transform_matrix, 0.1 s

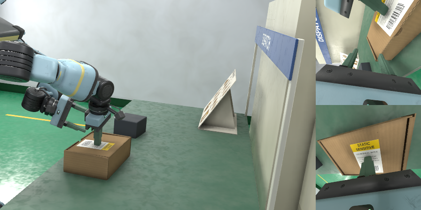R 555 -51 90, -4 22 -97, -16 -96 -21, 0. L 484 57 125, 93 16 -34, -34 -3 -94, 60. Base. Camera 839 -1293 552, -7 97 -24, 99 9 9
right matrix: 0.987 -0.158 -0.037 0.555 -0.146 -0.964 0.221 -0.051 -0.070 -0.213 -0.974 0.090; gripper: 0.000
left matrix: 0.161 -0.339 0.927 0.484 -0.987 -0.032 0.159 0.057 -0.025 -0.940 -0.340 0.125; gripper: 0.060
base: 0.000 0.000 0.000

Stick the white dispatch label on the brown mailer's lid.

right matrix: 0.987 -0.157 -0.038 0.555 -0.145 -0.964 0.221 -0.050 -0.071 -0.213 -0.974 0.084
left matrix: 0.255 -0.332 0.908 0.485 -0.967 -0.072 0.245 0.086 -0.016 -0.941 -0.339 0.127
